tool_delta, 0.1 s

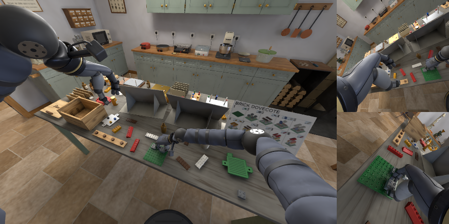R -37 681 372, -1 100 1, -93 -1 38, 25, tips 15 26 124, 24 67 125, 6 67 125, -10 43 56, -22 42 51. L -203 228 327, 0 100 0, -15 0 -99, 43, tips 15 -18 125, 24 -76 125, 6 -76 126, -10 -40 67, -21 -39 59. Base. Head 0 43. Camera 710, 0 68 73, 100 0 0

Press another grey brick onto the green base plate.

R500500502500500500485t503533487i498484494m499484493r500499501l500500500 L500499500500500500501t500500500i500501500m500501500r500501499l500500500 B500500500 E501500
